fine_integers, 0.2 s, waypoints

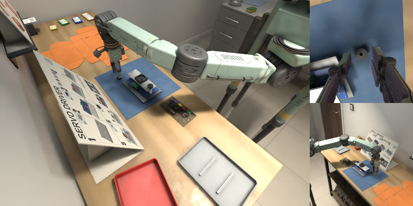R 649 -499 46, 0 0 -100, -21 -98 0, 36. Base. Camera 870 101 564, -38 -50 -78, -80 60 1
64929,-49928,4562,-31216,3346,4,3637,0,0,0

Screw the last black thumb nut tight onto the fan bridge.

64950,-49879,2989,-31219,3230,12,3638,-1,-1,0
